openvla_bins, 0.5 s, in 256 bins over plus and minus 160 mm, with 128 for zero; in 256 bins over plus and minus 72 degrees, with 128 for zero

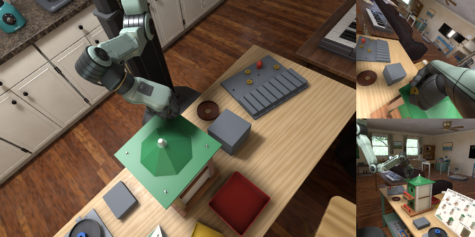R -45 -23 699, 18 50 85, 96 11 -27, 18, tips 19 38 148, 31 74 149, 8 75 149, -14 52 68. Base. Camera 915, -18 -50 -85

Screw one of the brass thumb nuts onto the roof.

129 128 128 138 157 176 8 127 125 129 128 129 129 128 130 129 128 128 128 128 128 128
